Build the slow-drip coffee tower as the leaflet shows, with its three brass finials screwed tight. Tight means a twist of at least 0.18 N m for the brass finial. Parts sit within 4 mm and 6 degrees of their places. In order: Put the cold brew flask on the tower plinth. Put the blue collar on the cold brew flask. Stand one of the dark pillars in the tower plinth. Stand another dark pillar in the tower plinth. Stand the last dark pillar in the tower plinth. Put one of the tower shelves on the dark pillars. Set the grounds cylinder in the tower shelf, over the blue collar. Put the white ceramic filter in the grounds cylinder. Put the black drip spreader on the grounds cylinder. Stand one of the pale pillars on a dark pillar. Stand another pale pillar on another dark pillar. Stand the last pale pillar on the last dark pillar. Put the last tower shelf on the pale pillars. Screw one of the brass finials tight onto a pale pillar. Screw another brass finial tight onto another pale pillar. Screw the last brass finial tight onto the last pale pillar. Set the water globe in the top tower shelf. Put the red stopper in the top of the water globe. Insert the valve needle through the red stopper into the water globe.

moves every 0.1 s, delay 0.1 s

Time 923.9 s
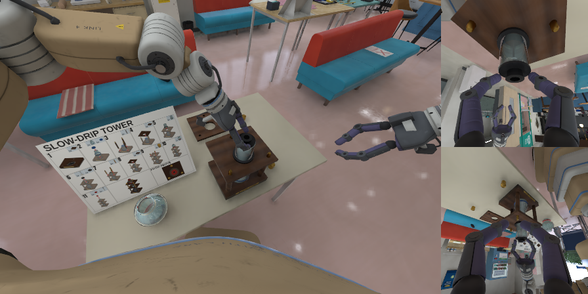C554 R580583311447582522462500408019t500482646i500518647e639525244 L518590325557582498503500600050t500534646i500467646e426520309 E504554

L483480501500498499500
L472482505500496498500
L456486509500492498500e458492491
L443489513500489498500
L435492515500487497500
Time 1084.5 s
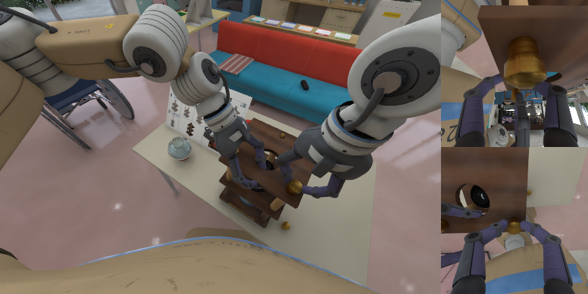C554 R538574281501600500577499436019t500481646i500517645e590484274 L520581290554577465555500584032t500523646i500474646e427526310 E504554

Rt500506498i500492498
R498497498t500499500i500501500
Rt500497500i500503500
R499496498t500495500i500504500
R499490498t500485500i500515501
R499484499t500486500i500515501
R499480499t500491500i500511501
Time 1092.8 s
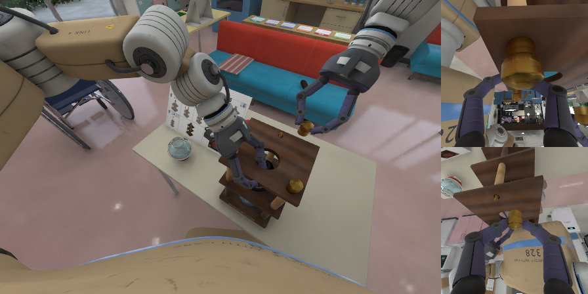C554 R547563314458582461567499426021t500482645i500519646e597496282 L521582290554577465554500584032t500523646i500474646e427526310 E504554

R484509515
R493510506
R498507501
hold
hold
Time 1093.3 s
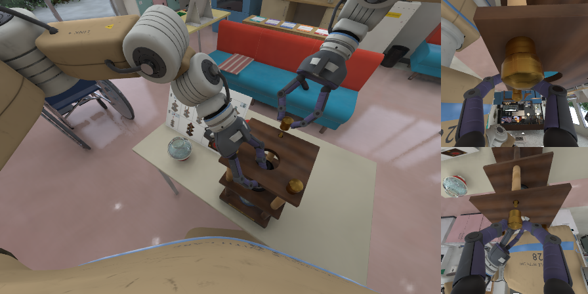C554 R541567320458582460569500428021t500482645i500519646e585499288 L521581290554577466554500584032t500523646i500474646e427526310 E504554

hold
hold
hold
R499499497
hold
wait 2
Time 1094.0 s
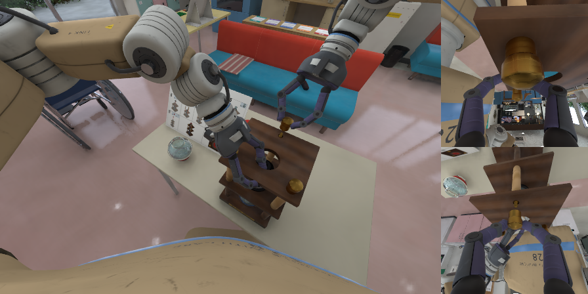C554 R541567319458582461569500428021t500482645i500519646e585499288 L521581290554577466554500584032t500523646i500474646e427526310 E504554

R499504497
R498509496
R498511497 Lt500477490i500533487
R499511498
R499509498
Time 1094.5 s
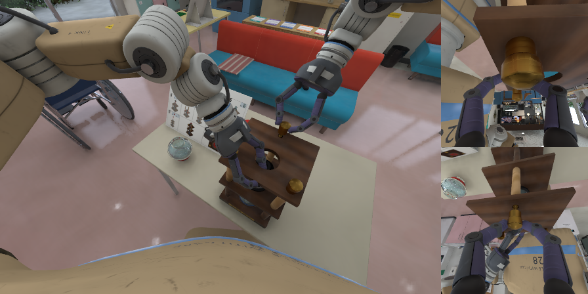C554 R541571319458582461569500428021t500482645i500519646e587501289 L521581290554577466554500584032t500523646i500474646e427526310 E504554

R499508498
hold
R500501498500500499500
hold
hold
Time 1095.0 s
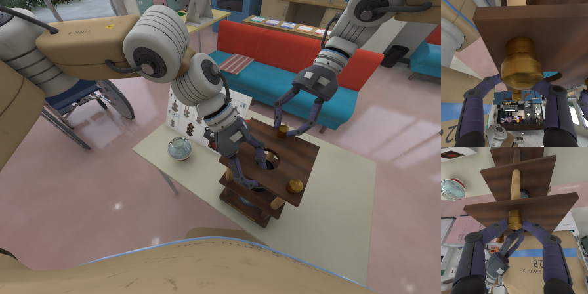C554 R541574319459582460569500428021t500482645i500519646e588503290 L521582290554577466554500584032t500523646i500474646e427526310 E504554

R499501498500500500500t500516494i500475489
Rt500506498i500491497
Rt500499500i500501500
Rt500497500i500503500
Rt500495500i500504500
Rt500490500i500509500
Rt500492500
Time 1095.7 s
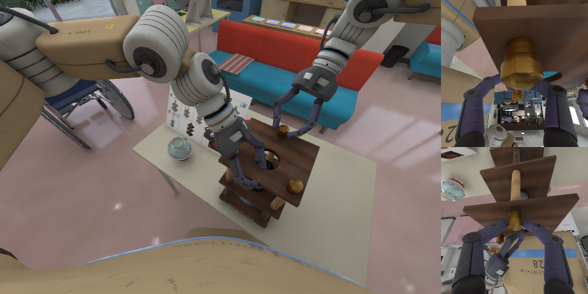C554 R541574319459582460569500428029t500477646i500523646e588504290 L521581290554577465554500584032t500523646i500474646e427526310 E504554

Ri500505500
R499498498501500499500i500501500
R499497498505500495500
R499495497509500491500
R499495497511500488500e497491495
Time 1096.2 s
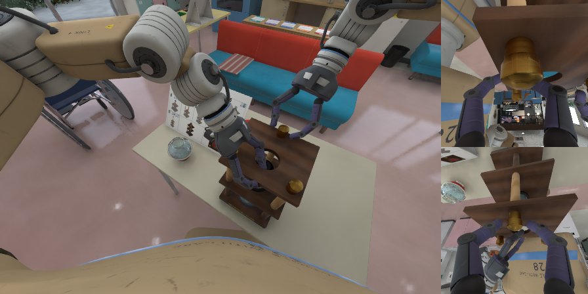C554 R541574319462585464569500428042t500470646i500529646e588503290 L521581290554577465554500584032t500523646i500474646e427526310 E504554

R498497497512500487500
R497498497512500487500
R497497497512500488500
R498497497512500488500
R498498497512500488500
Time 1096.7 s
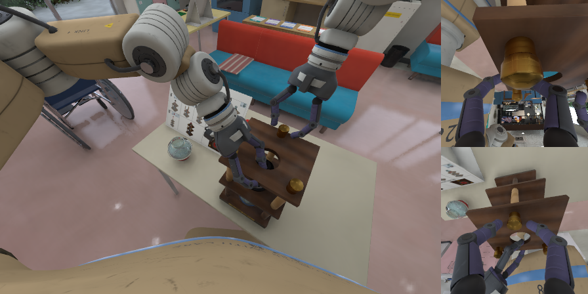C554 R541573319482597483569500428042t500470646i500529646e588497286 L521581290554577465554500584032t500523646i500474646e427526310 E504554

R497499496512500488500e485485494
R497499497511497488500e481483493
R498499497508481493500
R499499498503463497500
R500499499500454500500
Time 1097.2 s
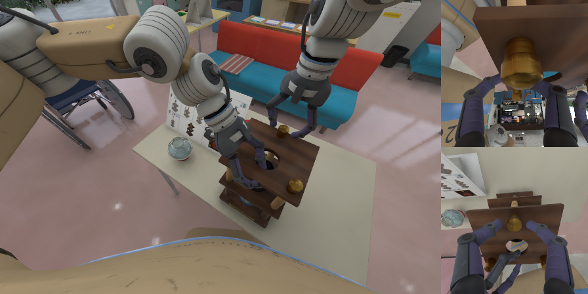C554 R540573318500600500580500441042t500470646i500529646e582490283 L521582290554577465554500584032t500523646i500474646e428526310 E504554

R500499499500451500500
R500498498500451500500
R499498498500452500500
R499498499500452500500
R499499499500452500500
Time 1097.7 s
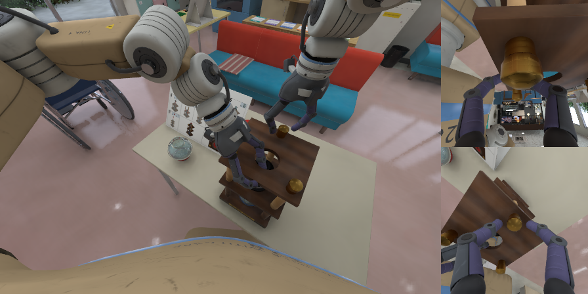C554 R540573318500600500597500523042t500470646i500529646e580487281 L521582290554577465554500584032t500523646i500474646e428526310 E504554

R500499498500452500500
R500499498500456500500
R500499499500472500500
R500498499500489501500
hold
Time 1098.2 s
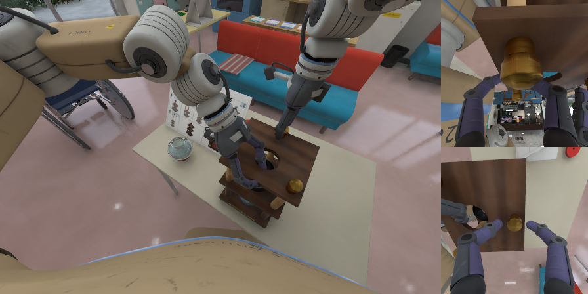C554 R540573318500600500561500579042t500470646i500529646e578484278 L521582290554577465554500584032t500523646i500474646e428526310 E504554

hold
R499499499t500504500i500495500
hold
Rt500504500i500495500
Rt500504500i500495500
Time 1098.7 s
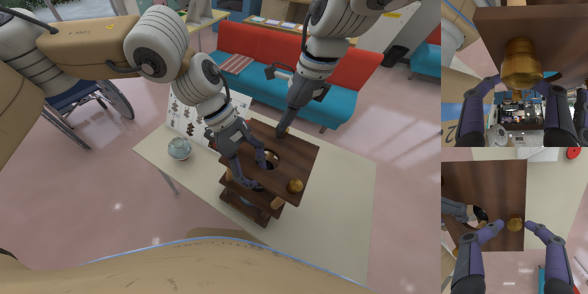C554 R540573318500600500561500579035t500474646i500525646e578484278 L521582290554577465554500584032t500523646i500474646e428526310 E504554

Rt500504500i500495500
Rt500504500i500495500
Rt500504500i500495500
Rt500504500i500501500
Rt500502499i500495498
Rt500510496i500482493
Rt500518492i500470486
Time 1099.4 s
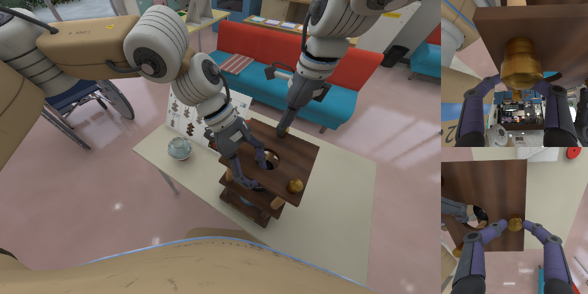C554 R540573318500600500561500579024t500480646i500520646e578484278 L521582290554577465554500584032t500523646i500474646e428526310 E504554

Rt500521491i500468484
Rt500521491
R499501498i500469485
R499504498500503500500
R500504498500522499500
R500504499500542499500
R500503499500553500500
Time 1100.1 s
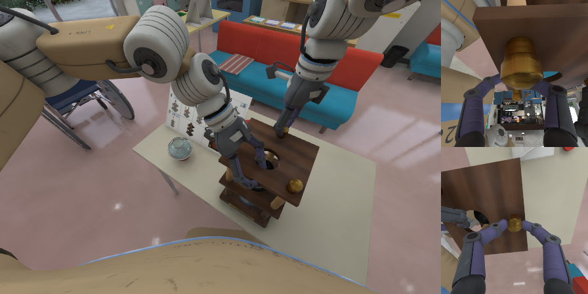C554 R540574319500600500575500566021t500481645i500518646e578485279 L521582291554577466554500584032t500523646i500474646e428526310 E504554

R500503498500555500500
R500503498500556500500
R499503498499556500500
R499504499499556500500
R500503499500557500500e500509507
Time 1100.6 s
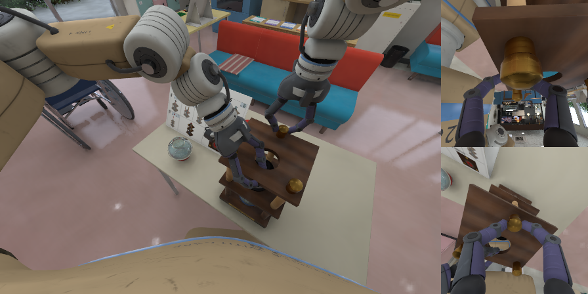C554 R540574319500600500597500475021t500481645i500518646e581489283 L521582291554577465554500584032t500523646i500474646e428526310 E504554

R500503499500556500500
R499503499500557500500e499505504
R500503499499557500500
R500503499499556500500e497502503
R500504499500556500500e498502502
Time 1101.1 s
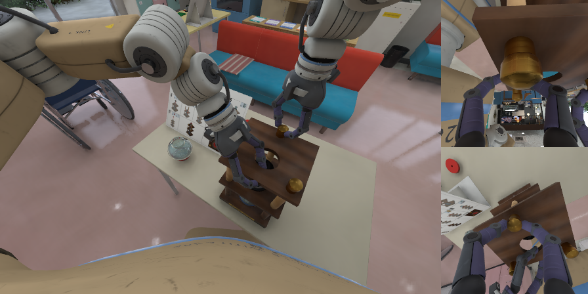C554 R540574319500600500532500405021t500481645i500518646e582491284 L521581291554577465554500584032t500523646i500474646e428526310 E504554

R500503499500556499500e498503503
R500503499500556500500e499503503
R500504499500556500500e499503503
R500503499500555500500e499502501
R500503499499555500500
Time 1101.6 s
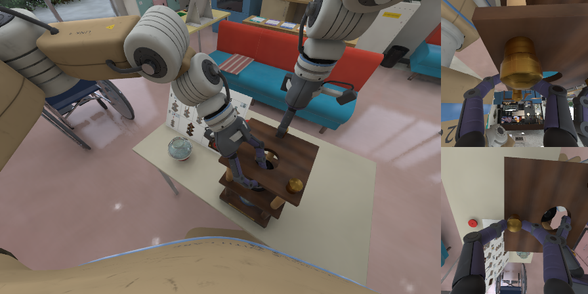C554 R540574319500600500439500421021t500481645i500518646e582491284 L521582291554577465554500584032t500523646i500474646e428526310 E504554

R501504499499556500500e499503502
R501504499500556500500e500503502
R501503498500556500500e500502502
R501503498500557500500e501503503
R501504499500557500500e500504503
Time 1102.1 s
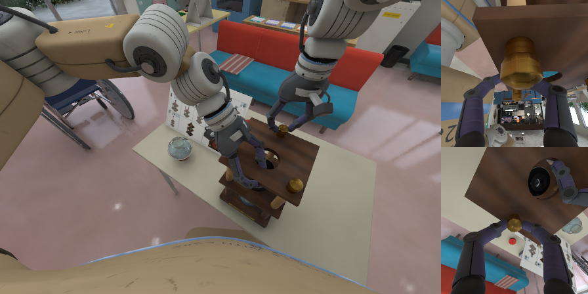C554 R540574319500600500400500506021t500481645i500518646e582491284 L521581291554577465554500584032t500523646i500474646e428526310 E504554

R500504499500556500500e500503502
R500503498499557500500e501505503
R501503498499552500500e500502502
R501501499500534500500
R500498498
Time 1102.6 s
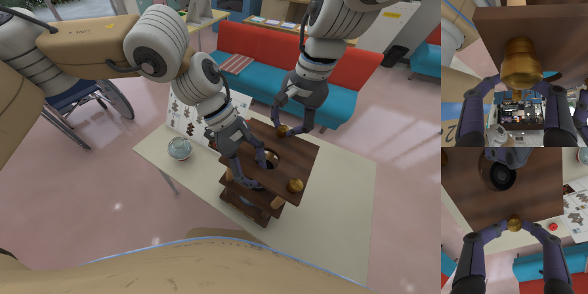C554 R540574319500600500447500584021t500481645i500518646e582491284 L521581291554577465554500584032t500523646i500474646e428526310 E504554

R500498498
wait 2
Rt500516494i500476490
Rt500505498i500491497
Rt500499500i500501500
Rt500497500i500503500
Rt500495500i500505500
Rt500493500i500507500
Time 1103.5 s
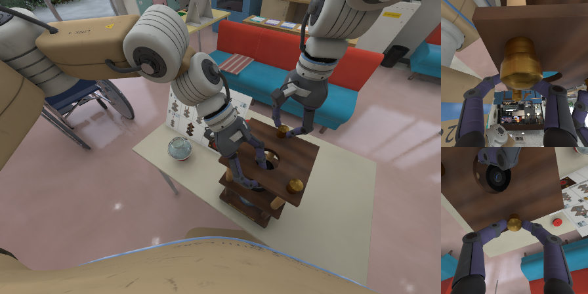C554 R540573319500600500451500587025t500479645i500521646e582491284 L521581290554577465554500584032t500523646i500474646e428526310 E504554

Rt500496500
Rt500498501
R499499499500497500500i500501500
R499499499500479500500e497496497
R500499499500458500500
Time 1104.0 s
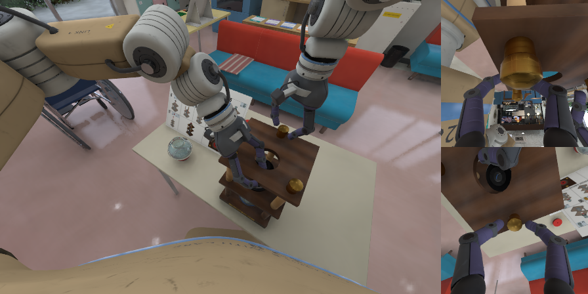C554 R540573319500600500450500586038t500473646i500527646e582491284 L521581290554577465554500584032t500523646i500474646e428526310 E504554

R500498498500448500500 Li500534486
R500499498500445500500
R500499499500444500500e493492494
R499499499500446500500
R499498499500445500500
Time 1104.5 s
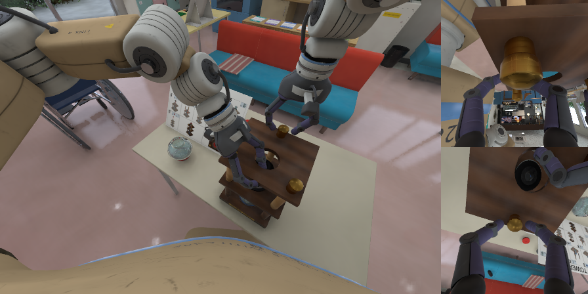C554 R541574319500600500402500517038t500473646i500527646e580487281 L521581290554577465554500584032t500523646i500474646e428526310 E504554

R499498498500446500500
R499499499500445500500e493493494
R500499499500445500500
R500498499500444500500e496497498
R500498498501445500500e500501502
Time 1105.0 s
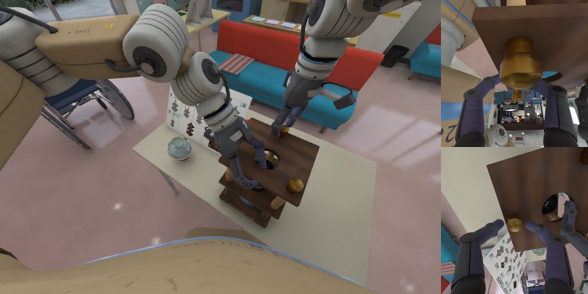C554 R540573319500600499431500428038t500473646i500527646e576483277 L521581290554577465554500584032t500523646i500474646e428526310 E504554

R499499499501445501500
R500499499500446500500e499502502
R499499499500446500500
R499499498500445500500e498501501
R500499498500444500500
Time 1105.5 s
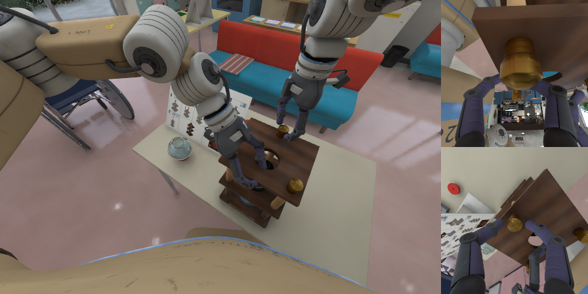C554 R540573319500600500521500402038t500473646i500527646e576483277 L521581290554577465554500584032t500523646i500474646e428526310 E504554

R500499498500446500500e500503503
R499498499501446500500
R499499499501445500500e500502503
R499498499500444500500
R500499499500445500500e500502502
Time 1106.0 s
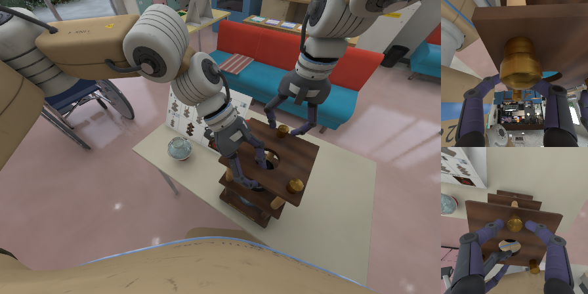C554 R540573319500600500593500464038t500473646i500527646e576483277 L521581290554577465554500584032t500523646i500474646e428526310 E504554

R500499499500445500500e500502502
R500499498500445500500e501503503
R499498499500445500500
R499499499500449500500
R499499498500466500500
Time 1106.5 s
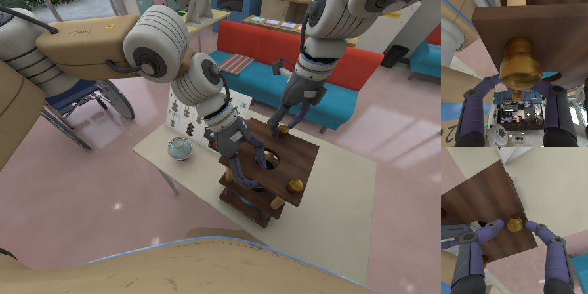C554 R540573319500600500582500557038t500473646i500527646e576483277 L521581290554577465554500584032t500523646i500474646e428526310 E504554

R500499498
hold
hold
hold
hold
hold
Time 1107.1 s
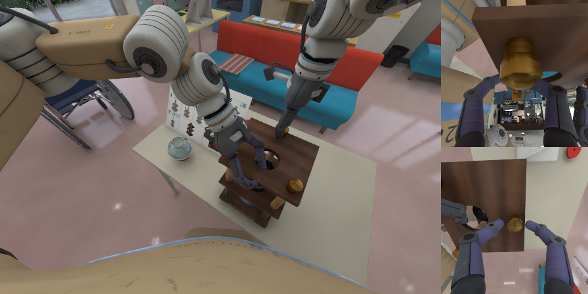C554 R540574319500600500561500579038t500473646i500527646e575482276 L521581290554577465554500584032t500523646i500474646e428526310 E504554

R500498500
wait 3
Rt500505500i500496500
hold
Rt500505500i500496500
Rt500505500i500496500
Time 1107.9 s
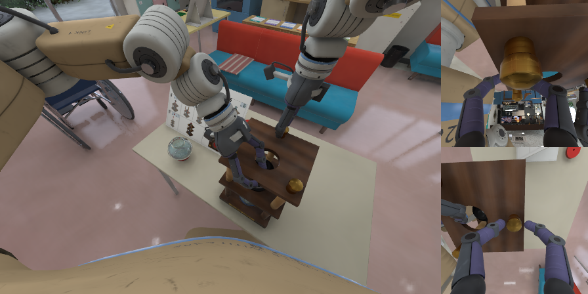C554 R540573319500600500561500579032t500476646i500525646e575482276 L521581290554577465554500584032t500523646i500474646e428526310 E504554

Rt500505500i500496500
Rt500500499i500496501
Ri500496500
Rt500509497i500489496
Rt500519493i500478490
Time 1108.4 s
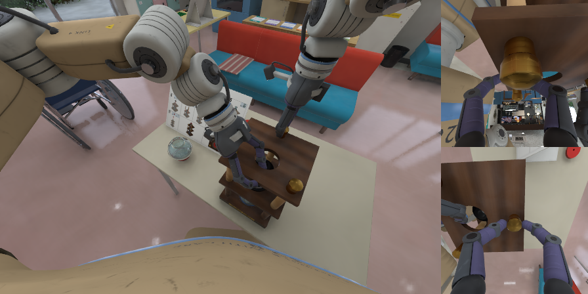C554 R540573319500600500561500579025t500478646i500520647e575482276 L521581290554577465554500584032t500523646i500474646e428526310 E504554

R499499498t500526490i500470485
R499500498t500524490i500470485
R500503499
R500504499500511500500
R500504499500532500500t500522490i500469485
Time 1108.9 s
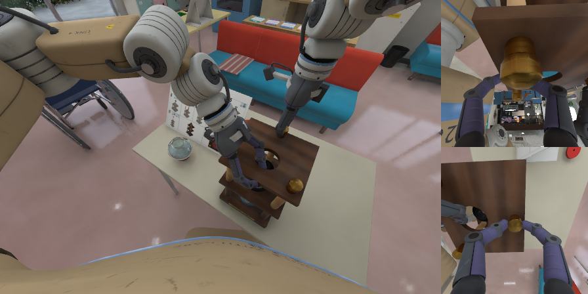C554 R540574319500600500562500578021t500482645i500519646e575482276 L521582291554577466554500584032t500523646i500474646e428526310 E504554

R500504499500549500500
R500504499500555500500
R500504499500556500500
R500504498500556500500
R500504498499555500500
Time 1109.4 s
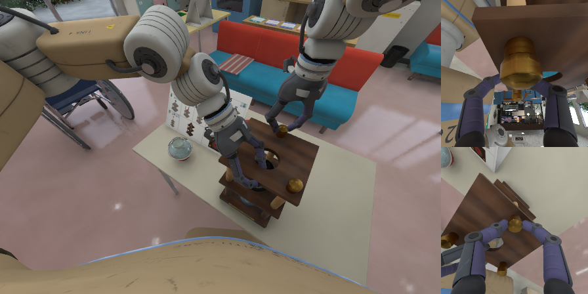C554 R540574319500600501600500504021t500482645i500519646e578485280 L521582291554577465554500584032t500523646i500474646e428526310 E504554

R500503499499556500500
R500504499499557500500e500509508
R499504499500555499500e500509507
R500503498500555499500e501510508
R500503499500557500500
